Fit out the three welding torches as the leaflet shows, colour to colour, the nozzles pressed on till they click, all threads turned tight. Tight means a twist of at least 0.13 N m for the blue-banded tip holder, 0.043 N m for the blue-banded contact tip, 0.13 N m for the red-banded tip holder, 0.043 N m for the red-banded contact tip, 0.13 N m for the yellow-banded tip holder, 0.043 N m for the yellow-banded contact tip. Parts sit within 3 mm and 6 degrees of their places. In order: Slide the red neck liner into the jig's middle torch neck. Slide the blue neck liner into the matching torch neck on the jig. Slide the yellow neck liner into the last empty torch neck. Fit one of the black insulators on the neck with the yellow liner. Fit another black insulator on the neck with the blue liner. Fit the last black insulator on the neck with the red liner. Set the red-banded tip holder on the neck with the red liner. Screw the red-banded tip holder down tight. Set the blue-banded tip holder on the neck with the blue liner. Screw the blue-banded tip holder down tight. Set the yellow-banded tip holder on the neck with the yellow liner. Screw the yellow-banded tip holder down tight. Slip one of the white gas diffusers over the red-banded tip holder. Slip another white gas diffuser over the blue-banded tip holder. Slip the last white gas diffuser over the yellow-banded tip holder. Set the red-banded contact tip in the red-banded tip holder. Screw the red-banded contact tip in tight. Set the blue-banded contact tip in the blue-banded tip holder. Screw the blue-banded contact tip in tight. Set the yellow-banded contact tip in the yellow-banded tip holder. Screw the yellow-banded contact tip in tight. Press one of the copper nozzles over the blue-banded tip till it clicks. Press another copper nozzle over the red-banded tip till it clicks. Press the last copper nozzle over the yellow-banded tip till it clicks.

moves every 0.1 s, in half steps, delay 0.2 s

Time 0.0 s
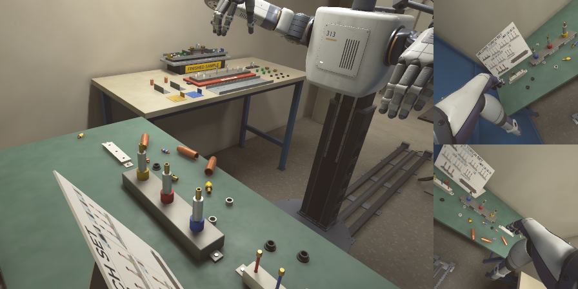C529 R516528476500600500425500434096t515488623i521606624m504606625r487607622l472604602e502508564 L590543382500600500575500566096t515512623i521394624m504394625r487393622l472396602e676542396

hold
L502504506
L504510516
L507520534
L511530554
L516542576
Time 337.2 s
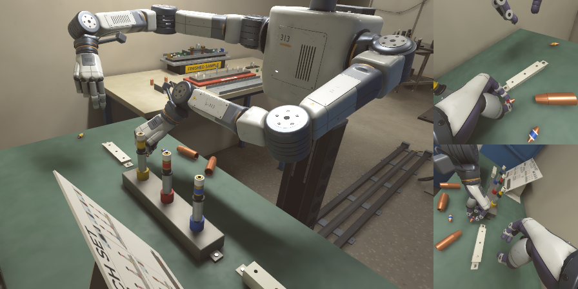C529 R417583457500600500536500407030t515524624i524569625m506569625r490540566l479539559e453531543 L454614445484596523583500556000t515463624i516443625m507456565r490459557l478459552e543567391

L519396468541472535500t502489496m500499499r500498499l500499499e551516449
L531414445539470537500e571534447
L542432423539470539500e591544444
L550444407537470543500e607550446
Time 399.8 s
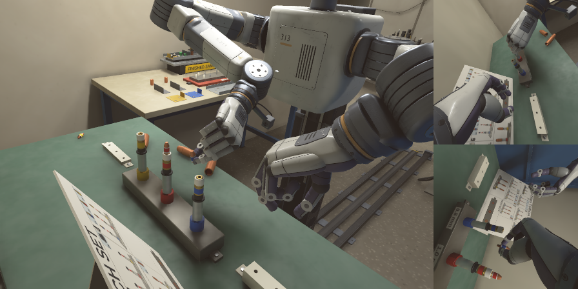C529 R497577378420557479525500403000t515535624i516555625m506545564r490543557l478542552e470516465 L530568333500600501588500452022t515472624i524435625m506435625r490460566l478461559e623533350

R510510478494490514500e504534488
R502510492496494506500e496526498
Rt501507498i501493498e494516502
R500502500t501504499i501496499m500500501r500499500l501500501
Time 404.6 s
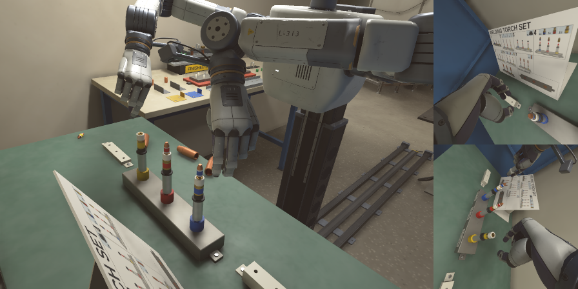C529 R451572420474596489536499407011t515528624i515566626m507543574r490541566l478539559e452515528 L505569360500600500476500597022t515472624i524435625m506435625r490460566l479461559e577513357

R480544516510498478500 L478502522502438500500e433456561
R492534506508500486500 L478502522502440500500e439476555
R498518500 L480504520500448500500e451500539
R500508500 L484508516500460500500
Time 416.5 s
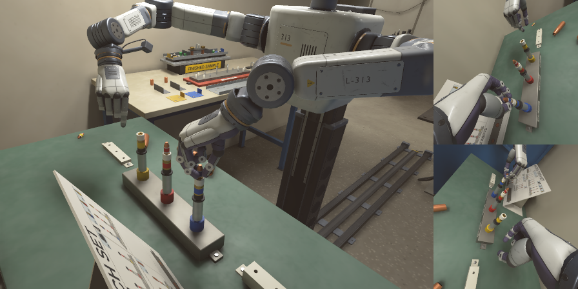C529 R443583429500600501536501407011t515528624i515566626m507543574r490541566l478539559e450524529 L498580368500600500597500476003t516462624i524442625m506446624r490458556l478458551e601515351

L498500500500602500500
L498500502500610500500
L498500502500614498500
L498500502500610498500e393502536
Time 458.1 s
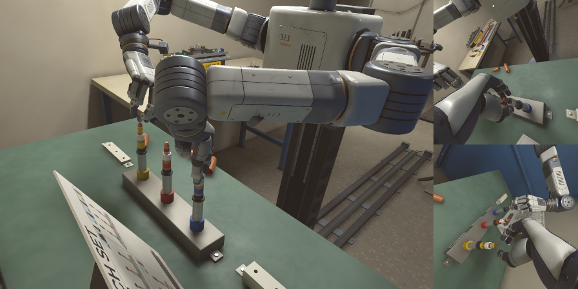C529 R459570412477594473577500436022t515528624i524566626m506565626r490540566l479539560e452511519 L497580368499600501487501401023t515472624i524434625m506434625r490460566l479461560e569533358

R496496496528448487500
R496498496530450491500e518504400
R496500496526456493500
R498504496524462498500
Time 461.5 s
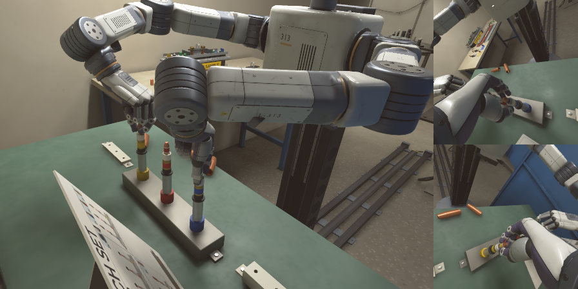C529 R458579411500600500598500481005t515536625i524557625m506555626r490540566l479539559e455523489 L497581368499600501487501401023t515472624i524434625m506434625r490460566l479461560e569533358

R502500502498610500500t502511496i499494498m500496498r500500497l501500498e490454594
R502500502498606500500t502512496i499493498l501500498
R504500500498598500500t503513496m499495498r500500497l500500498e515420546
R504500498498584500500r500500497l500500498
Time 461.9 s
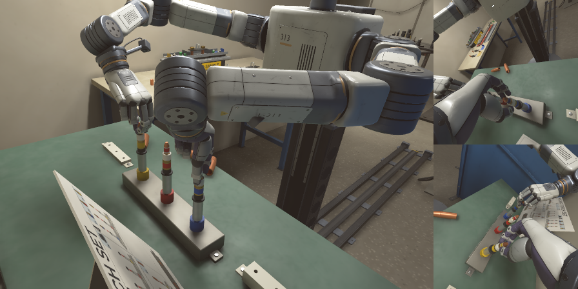C529 R458579412500600501567501425003t514538624i524557625m506554625r490540562l479539556e452517506 L497580368499600501487501401023t515472624i524434625m506434625r490460566l479461560e569533358

R504500498500564500500l500500498
R504500498500548500500e538418477
R504500498500542500500t504514495m500497498r500501498l500501498
R502500498500542502500e553416457
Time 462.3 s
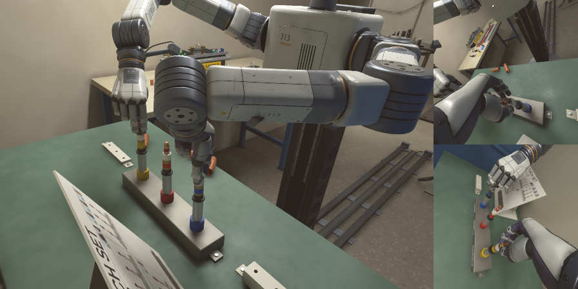C529 R458579412500600500513500401002t514538624i524556625m505553625r490540559l479540554e456501511 L497580368499600501487501401023t515472624i524434625m506434625r490460566l479461560e569533358

R502500498502542502500e543440463
R502500498502542500500i498494498r500501499l500501499e529464473
R502500498502546500500e520478480
R502500498500548502500e512490484
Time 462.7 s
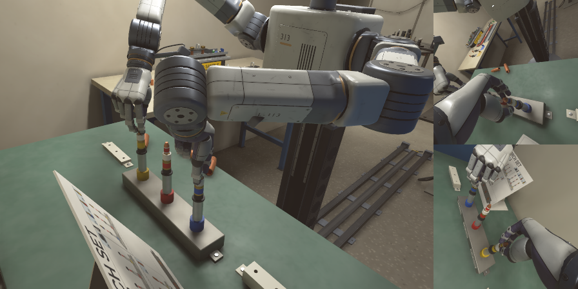C529 R458579412500600500483500401002t514538624i524556625m505554624r490541557l478540552e465486505 L497580368499600501487501401023t515472624i524434625m506434625r490460566l479461560e569533358

R502500496500548502500r499502499e500506488
R502500496500548502500e488520492
R502500496500568502500e480536482
R502500494502596502500e473556463
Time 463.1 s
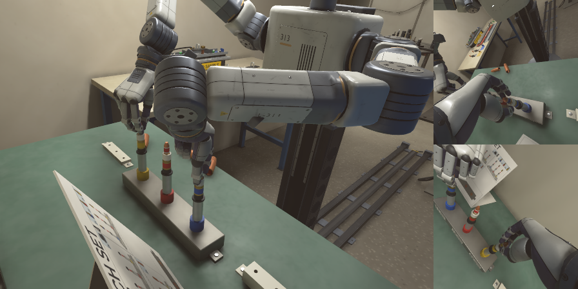C529 R459579412501600500453500412002t514539624i524556625m505554624r490542556l478541551e467484502 L497581368499600501487501401023t515472624i524434625m506434625r490460566l479461560e569533358

R500500494502614502500e479566438
R500500494502618502500
R500500494500620502500
R500500494502618502500
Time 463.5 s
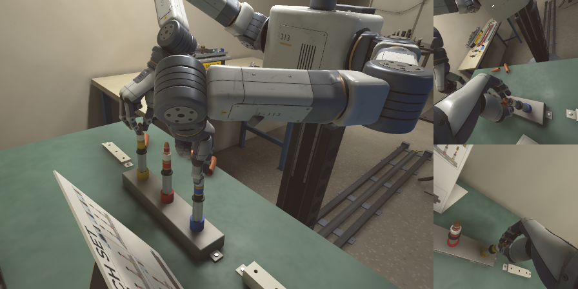C529 R459579412501600500411500454002t514538624i524556625m505554624r490543556l478541551e462494496 L497580368499600501487501401023t515472624i524434625m506434625r490460566l479461560e569533358

R498500496502604500500e520542424
R498500496502584500500
R498500496502552500500t505513496i498492497m500496499
R498500498502522500500
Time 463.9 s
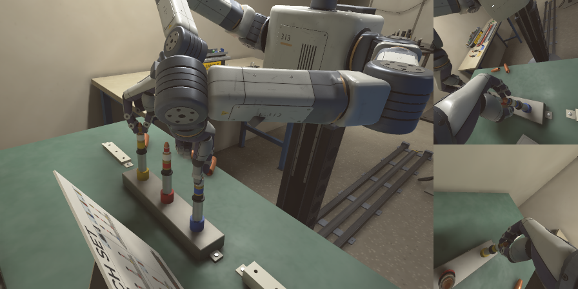C529 R459579411500600499405500532002t514539624i524556625m505554624r490543556l478541551e467500479 L497580368499600501487501401023t515472624i524434625m506434625r490460566l479461560e569533358

hold
R498500498
Rt504512496i499493497m500497499
Rt502505499i499497499m500499500
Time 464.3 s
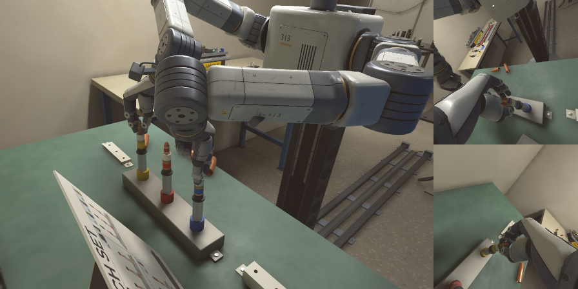C529 R459579411500600500415500553002t514538624i523556625m505554625r490543556l478541551e468503474 L497580368499600501487501401023t515472624i524434625m506434625r490460566l479461560e569533358

Rt500499500i500501500m500501500
R498500498500486500500t500497500i500503500m500503500
R500500498500466500500t500495500i500505500m500505500
R498500498500434500500t501494500i500506500m500508500r500499504l500500502
R498500500500406500500t501496500i500503500m501508500l500499503e473480567
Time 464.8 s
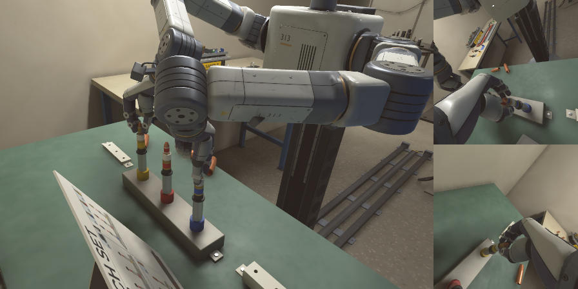C529 R459579411500600500412500548006t514536625i524558625m505555625r490543556l478541551e468503475 L497580368499600501487501401023t515472624i524434625m506434625r490460566l479461560e569533358

R500500502500390500500r500498507l501498506
R500498504500386500500i500499500m501501501e464492597
R500500504500384500500r500500503l500500503
R498500502498386500500r500500502l500500502e466514603
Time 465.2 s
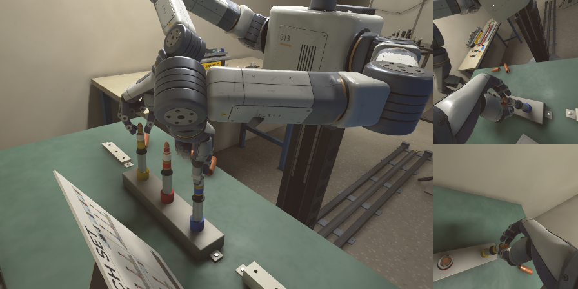C529 R459579411500600500401500484016t515531625i524562625m506563625r490541562l478540556e463500487 L497581368499600501487501401023t515472624i524434625m506434625r490460566l479461560e569533358

R498500502498396500500m500499500r500500502l500500502
R498500502498408500500e487508562
R500502502500416500500
R498500500500422500500r500499501
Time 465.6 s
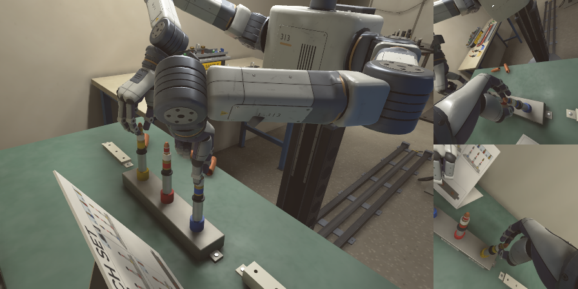C529 R459579412500600500439500420016t515531625i524562625m506562626r490541565l478539559e456502506 L497580368499600501487501401023t515472624i524434625m506434625r490460566l479461560e569533358

R496500498498428500500
R496500498498430498500e476572524
R496500500500428498500e474596519
R496502502500424500500e478610504
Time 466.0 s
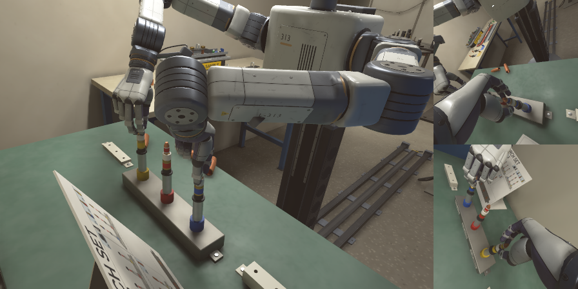C529 R459579411499600500489500401016t515531625i524562625m506562626r490540566l478539559e454505514 L497580368499600501487501401023t515472624i524434625m506434625r490460566l479461560e569533358

R498502500500420500500e488596486
R498502500500412500500
R500500498500400500500
R500500498500390500500
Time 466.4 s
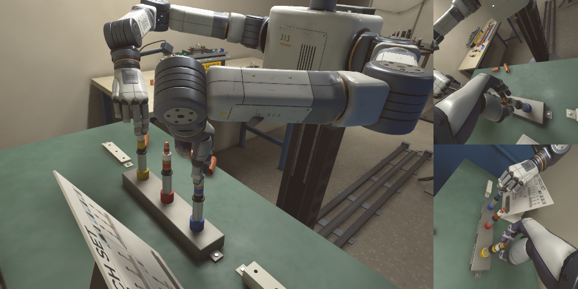C529 R458579412500600500541500409016t515531625i524562625m506562626r490540566l478539559e450525515 L497581368499600501487501401023t515472624i524434625m506434625r490460566l479461560e569533358

R500502498500386500500e518518392
R500500496500396500500
R500500496500416500500
R502500498502446502500
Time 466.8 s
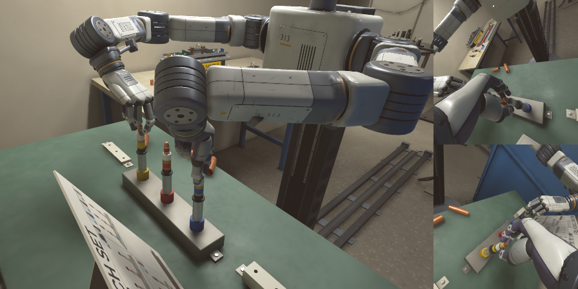C529 R458579412501600499592499462016t515531625i524562625m506562626r490540566l478539559e452533499 L497580368499600501487501401023t515472624i524434625m506434625r490460566l479461560e569533358

R500500500502476502500
hold
hold
R498500500500500502500
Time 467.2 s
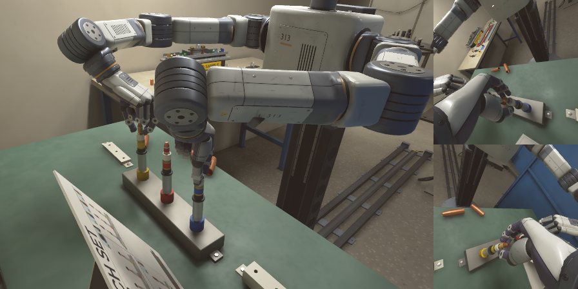C529 R458579411501600500600499493016t515531625i524562625m506562626r490540566l478539559e456534486 L497581368499600501487501401023t515472624i524434625m506434625r490460566l479461560e569533358

R500500500
Rt500505500i500495500m500494500
hold
Rt500505500i500495500m500494500
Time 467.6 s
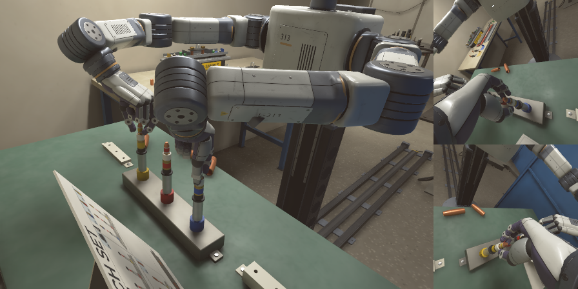C529 R458579411500600500600500493015t515531625i524562625m506562626r490540566l478539559e456533486 L497580368499600501487501401023t515472624i524434625m506434625r490460566l479461560e569533358

R498500500500504500500t500505500i500494500m500494500
R500500500500508500500t500501499i500499499m500498499
R500500500500520500500t501505498i499497499m500497498e490496520
R500502502500536500500t501510496i498495497m499496496r500500497l501500498
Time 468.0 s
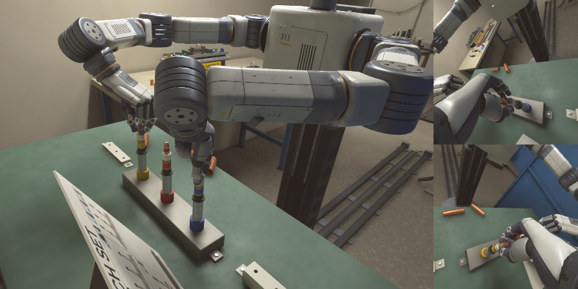C529 R458579411500600500600500491005t515536625i524557626m507555627r490540566l478539559e456533486 L497580368499600501487501401023t515472624i524434625m506434625r490460566l479461560e569533358

R498500502500562500500t502514496i498494498m499495497
R500500502500586500500r500500497l501501497e476494589 Le500500498
R500500502500604500500t502512496i499493498r500500497
R502500502500610500500i499492497l501500498e486470598
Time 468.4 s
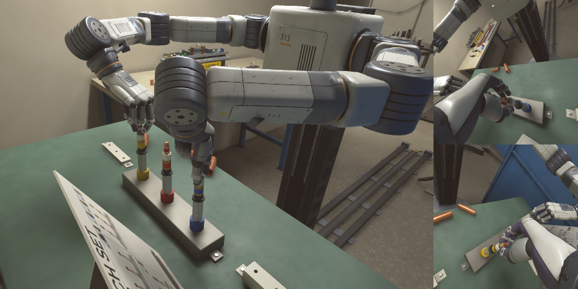C529 R458579411500600500592500460003t515538624i523557625m506554624r490540563l479539557e453533494 L497581368499600501487501401023t515472624i524434625m506434625r490460566l479461560e569533358

R502500500498602500500r500500497l500500498e494454582
R502500500498592500500l500500498
R504498500498584500500r500501497l500500498
R504500500498582500500
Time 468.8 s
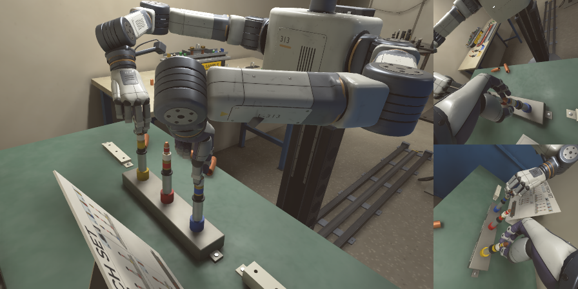C529 R458579412500600500542501409002t514538624i524556625m506554624r490540560l479540555e450528512 L497580368499600501487501401023t515472624i524434625m506434625r490460566l479461560e569534358

R502500498500578500500m500498499r500501498l500501498
R504500498500578500500e504474490
R504500498500584500500
R502500498500590500500r500501499l500501499
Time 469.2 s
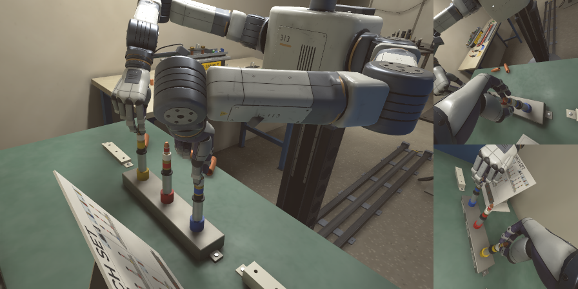C529 R458579412500600500486500401002t514538624i524556625m506553624r490541558l478541552e451518517 L497580368499600501487501401023t515472624i524434625m506434625r490460566l479461560e569533358

R502500496502600500500
R502500496502610500500
R502500496502618502500t504511496r500501499e522482398
R500500496502620502500
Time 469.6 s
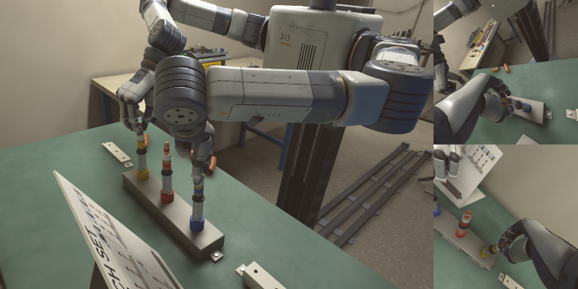C529 R459579412501600500429500429002t513538624i524556625m506554624r490542557l478542551e451515510 L497580368499600501487501401023t515472624i524434625m506434625r490460566l479461560e569533358

R500500494502620502500e536496387
R500500496502620500500
R500500496504604500500e542490411
R500500496504584500500e545472427
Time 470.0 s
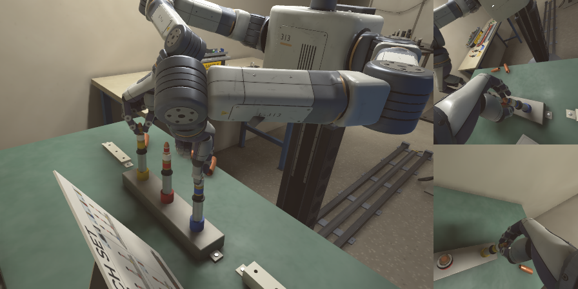C529 R459580412500600499400500505002t513538624i524556625m506554624r490542556l478542551e456513490 L497580368499600501487501401023t515472624i524434625m506434625r490460566l479461560e569533358

R500498498502554502500e535470451
hold
R498498498502506500500
hold
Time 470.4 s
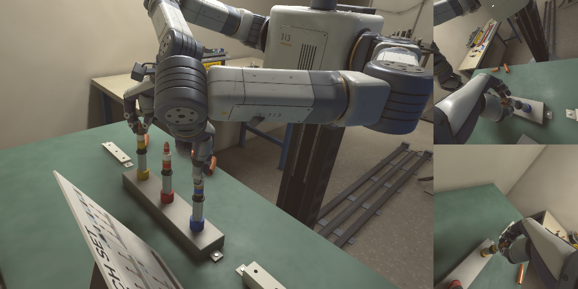C529 R459580411499600499415500552002t514538623i524556625m506554624r490542556l478542551e464510476 L497580368499600501487501401023t515472624i524434625m506434625r490460566l479461560e569533358

hold
R500500498500500500500
Rt505511497i498492497m501497500r499501500
hold
hold
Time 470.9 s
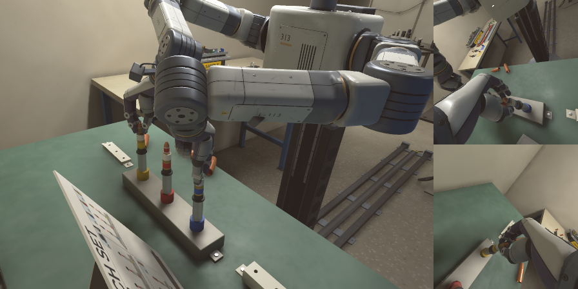C529 R459580411499600499415500553002t514538623i524556625m506554624r490542556l478542551e464510476 L497580368499600501487501401023t515472624i524434625m506434625r490460566l479461560e569533358

hold
hold
Rt502506498i498495498m500499499
R498500496502496498500t500501500i500499500m500499500
R498500496502480498500t500498500i500502500m500502500
